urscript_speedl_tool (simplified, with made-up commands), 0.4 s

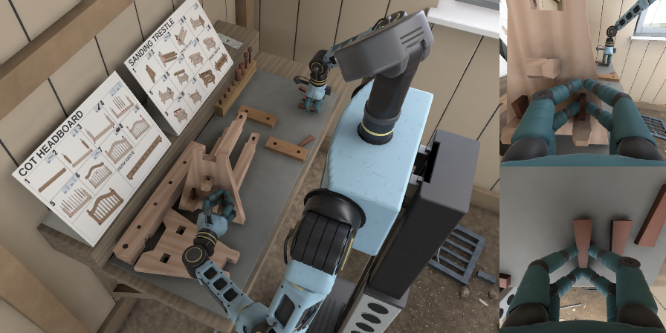R 241 1175 1170, 0 100 0, 42 0 91, 12, tips 18 -13 131, 19 15 131, -19 6 130, -19 -6 130. L -82 1057 686, 26 9 96, 96 -3 -26, 0, tips 19 8 131, 19 -8 131, -19 -10 128, -19 11 128. Base. Camera 1201, 0 80 60, 100 0 0

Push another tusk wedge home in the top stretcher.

right: speedl(in_tool([0.000, 0.000, 0.000, 0.00, 0.00, 0.00]), a=5)
right: rq_move(255)
right: set_thumb([0.000, 0.000, 0.000])
right: set_index([0.000, 0.000, 0.000])
right: set_middle([0.000, 0.000, 0.000])
right: set_ring([0.000, 0.000, 0.000])
left: speedl(in_tool([-0.011, -0.001, 0.003, 0.00, -0.01, -0.01]), a=5)
left: rq_move(254)
left: set_thumb([0.000, 0.000, 0.000])
left: set_index([0.000, 0.000, 0.000])
left: set_middle([0.000, 0.000, 0.000])
left: set_ring([0.000, 0.000, 0.000])
set_base([0.000, 0.000, 0.000])
